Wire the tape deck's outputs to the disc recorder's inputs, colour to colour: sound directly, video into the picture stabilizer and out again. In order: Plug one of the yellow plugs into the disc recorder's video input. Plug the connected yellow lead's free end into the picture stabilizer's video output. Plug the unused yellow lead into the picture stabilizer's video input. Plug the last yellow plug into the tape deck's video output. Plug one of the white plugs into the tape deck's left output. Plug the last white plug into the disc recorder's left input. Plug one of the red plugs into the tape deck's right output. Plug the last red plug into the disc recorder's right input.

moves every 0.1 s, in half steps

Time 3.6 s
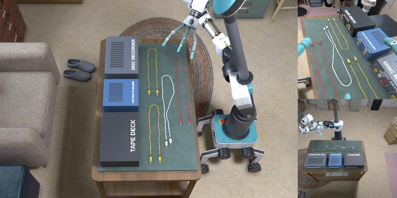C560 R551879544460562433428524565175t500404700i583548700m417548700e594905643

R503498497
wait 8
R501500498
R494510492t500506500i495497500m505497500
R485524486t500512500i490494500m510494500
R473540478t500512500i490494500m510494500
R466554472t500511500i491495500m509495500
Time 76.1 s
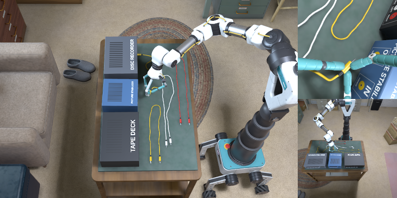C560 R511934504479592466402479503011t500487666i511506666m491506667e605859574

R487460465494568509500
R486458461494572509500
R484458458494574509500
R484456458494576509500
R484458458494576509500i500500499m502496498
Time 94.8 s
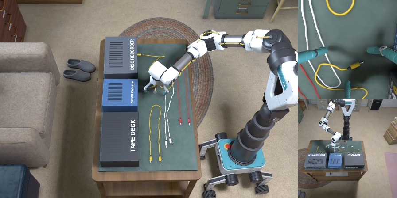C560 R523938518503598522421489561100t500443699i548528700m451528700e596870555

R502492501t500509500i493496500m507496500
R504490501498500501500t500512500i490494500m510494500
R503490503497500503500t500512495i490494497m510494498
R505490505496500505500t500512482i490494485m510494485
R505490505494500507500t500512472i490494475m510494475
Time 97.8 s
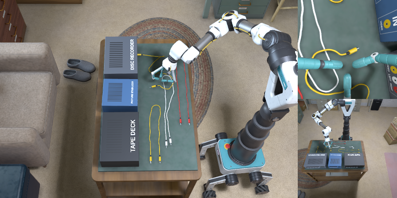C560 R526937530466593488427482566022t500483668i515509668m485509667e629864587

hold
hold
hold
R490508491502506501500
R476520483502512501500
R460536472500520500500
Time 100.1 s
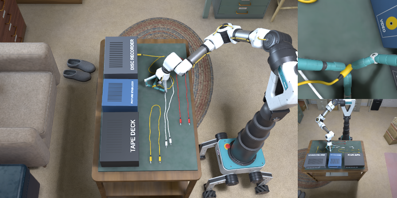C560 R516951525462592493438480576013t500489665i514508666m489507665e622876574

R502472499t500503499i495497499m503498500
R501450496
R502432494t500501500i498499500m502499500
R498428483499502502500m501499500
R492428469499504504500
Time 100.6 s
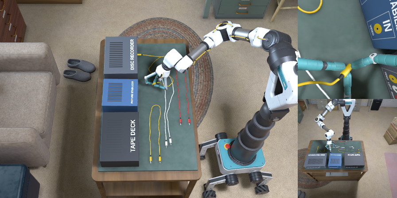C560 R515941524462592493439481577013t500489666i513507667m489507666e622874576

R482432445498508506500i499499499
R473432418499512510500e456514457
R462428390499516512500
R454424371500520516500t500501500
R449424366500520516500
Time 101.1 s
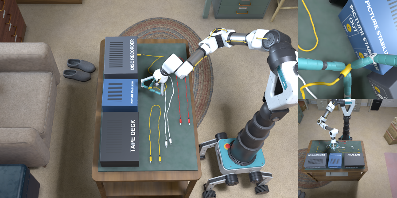C560 R509929508456590496447478582013t500489666i513507667m489506666e612877566

R447432374500518516500m501499499
R439458405498514514500t500501499i498500499
R433488440e451500435
R441514472
R455526490
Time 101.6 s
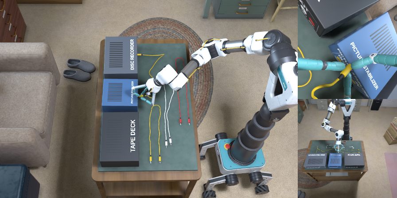C560 R496921491449586500457474586013t500489666i513507667m489507666e600880549

R474530497
R488526499
R498518499
hold
R502502499
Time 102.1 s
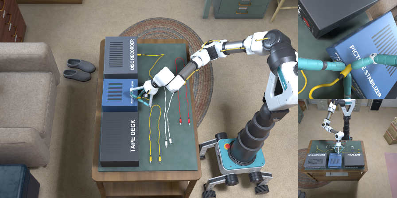C560 R492926490448586500457474586013t500489666i513507666m489507666e600881547

Rm502498499
Rt500502499i497499499
Rm503498498
R502504499500502508500t500501500i498499500m501499500
R502510501500502523500t500499500i500500501m500500501
R504512501501500535500i501501500m499501500
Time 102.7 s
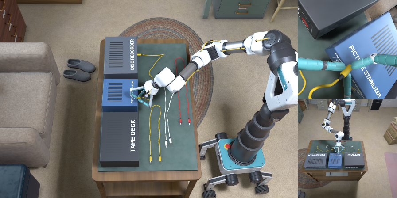C560 R491926491445583500458473587013t500489666i513507665m489506666e601882547

R506514502501500542500t500498500m499501500
R506512500500500539500t500499500e555530525
R507508498500500531500
R505504497501500521500t500503502i501501502m502498502
R505502497500500515500
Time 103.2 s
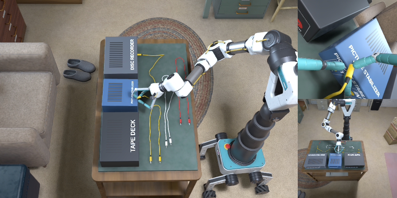C560 R491927491427568500466463587017t500488667i517509666m488507666e611888551

R504500499501500511500t500503501m503498501
Rt500500499i498499500m501500499
Rt500502497i495497497m503498497
R502500499499500502500i495497498
R502494499499500504500t500503499i494497499m503498499
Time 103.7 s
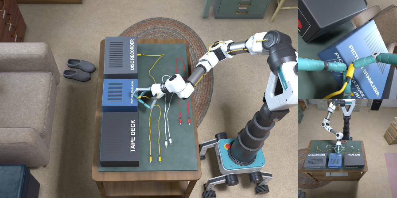C560 R491927491424565500468461586012t500492665i517509666m492504666e612889551

R504482499500500508500t500503500i494497499m503499499
R515474500500500515500t500503499i493497498m504499498
R527470499499500518500t500504499i492496497m506498498
R550484499499500525500t500504498i492496496m507497497
R575502498500500531500t500504498i491496495e581528530
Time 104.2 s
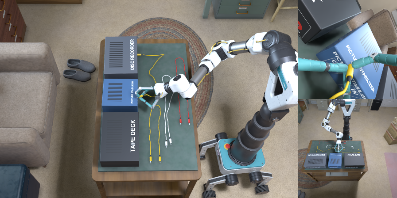C560 R494923491418557500471459587006t500495665i514508667m493503665e617891554

R577536498501500534500t500504498i491495495m507497497e593536523
R559570497501500534500e586540505
R532588496500498529500t500505497i490495494m508497496e568540485
R516584494500498523500t500503498i491496495m506498497e549532478
R507560496t500503499m506498498e529520483
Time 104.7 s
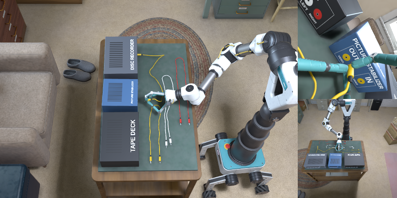C560 R503934491408539500481454586005t500496664i514507667m493503665e633898554

R505532495e515510490
R502512499499500504500e505504497
R502502499499500502500
hold
R502498499
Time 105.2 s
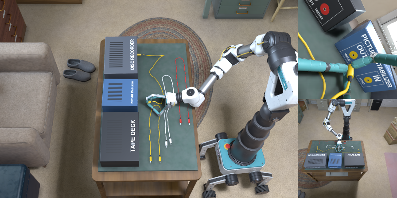C560 R503938491407536500482453587006t500495665i514507667m493503665e635900553

R501498498
R496500499502504501500
R488500497501510502500
R482502497501514502500
R480502497501518502500
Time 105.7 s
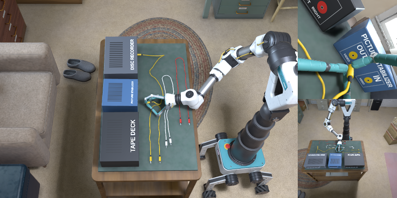C560 R501939491406535505487453587006t500495665i514507667m493503665e634901549

R478504496501518502500
R478504496501518504500
R478504496501518504500
R480502497501518504500
R482500499499514502500
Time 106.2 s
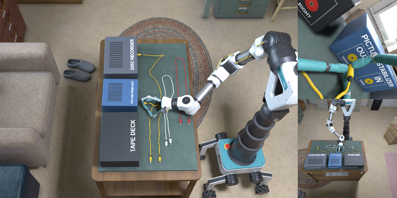C560 R497940491407533517499452588006t500495665i514507667m493503665e631904539

R484498498
R490498499500504500500
hold
R499498498
hold
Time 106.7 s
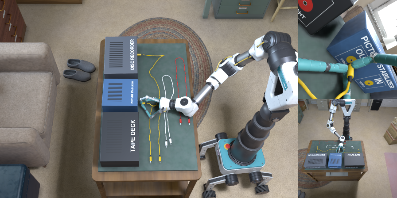C560 R495940492407532519501452588006t500495665i514507667m493503665e629905536

hold
R502498499
R501498498
R498498499
R494498498i490496494
R492496498
R492496498
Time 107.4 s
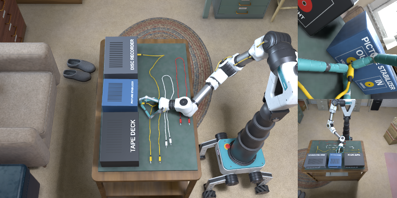C560 R494940491407533519501452588006t500495665i514508667m493503665e628905535

Rt500503498i490495493
Ri489495493m507497497
hold
Rt500504498
Rm508497497
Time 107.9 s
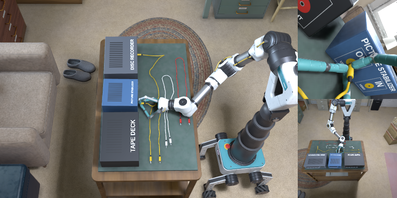C560 R493940491407533519501452588005t500496665i514508667m493503665e628904535

Ri489494493
R501498498
R496500499i488494492
R492500498e489494501
R490500499
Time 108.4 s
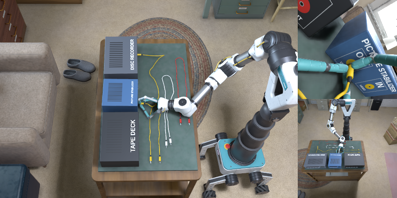C560 R492940491407532519501452588005t500496664i513508666m493502665e627904535

Rt500505498m509497496
hold
hold
R501498498
hold
hold
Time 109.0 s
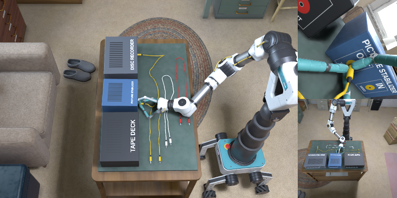C560 R492940491407532519501452588004t500496664i513508665m493502665e627904535

hold
R502498499
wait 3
Ri490493494
Rt500502499i495497497m505499498
Rt500499500i499500500m500500501
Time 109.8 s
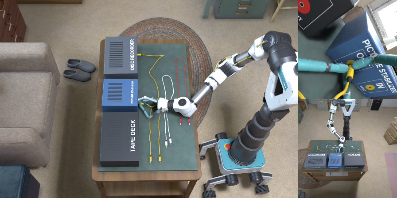C560 R492940491407532519501452588005t500496665i513508666m493502665e627904535

Ri500501500m499500500
Rt500498500i501501500m499501500
Rt500498500i501501500m499501500
Rt500497500i503501500m498502500
R501496498t500489501i508504500m492506500
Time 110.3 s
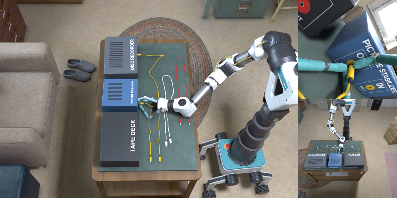C560 R492941491407533519501452588011t500492665i516510666m491504666e627904535

Rt500489502i507503501m493505501
Ri503501501m495504501
Rt500497501
hold
Ri500500501
R502498501500496500500
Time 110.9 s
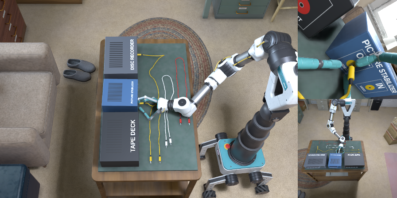C560 R492940491407532519501452588028t500481667i521512667m484509667e627904535

R503498503500490500500i500500501
R505498504501482498500i500500501
R510498503499476498500
R514496502499474498500
R514496502499474498500i499499500
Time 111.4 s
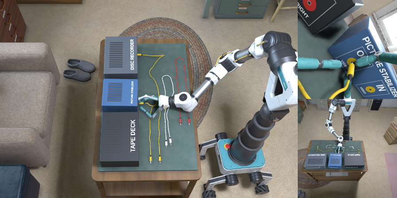C560 R493941491406534506489453587028t500481667i521512668m484509667e629902542

R511496499501480498500t500504501i495497500m504498501
R507500498500488500500
R505502497t500505500i495497499m504498500
Rt500505500i495497500m505497500
Rt500505500i499500500
